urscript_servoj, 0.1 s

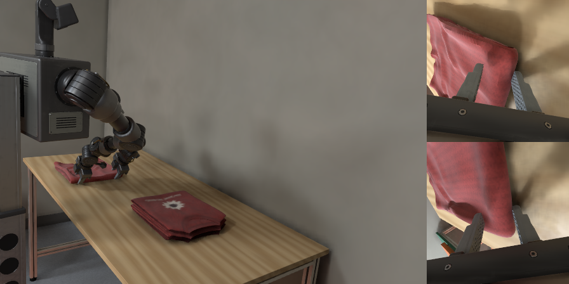R joints 56 -17 -113 71 -21 -25 -12, 345 288 34, 11 66 -74, -13 -73 -67, 44. L joints 77 -7 -145 63 -76 -5 -20, 533 258 34, 11 66 -74, -13 -73 -67, 44. Torso joints 851. Base. Camera -531 -1348 665, 73 65 -22, 67 -73 10
servoj([0.9759, -0.3003, -1.9772, 1.2384, -0.3581, -0.4395, -0.2144]) # right
rq_move(153) # right
servoj([1.3448, -0.1285, -2.5389, 1.0936, -1.3226, -0.0801, -0.3479]) # left
rq_move(152) # left
set_torso([0.851])
set_base([0.000, 0.000, 0.0000])

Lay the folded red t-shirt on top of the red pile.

servoj([0.9692, -0.3153, -1.9758, 1.2109, -0.3583, -0.4302, -0.2205]) # right
servoj([1.3331, -0.1000, -2.4968, 1.0872, -1.3441, -0.1233, -0.3713]) # left
set_torso([0.850])
set_base([0.000, 0.000, 0.0004])
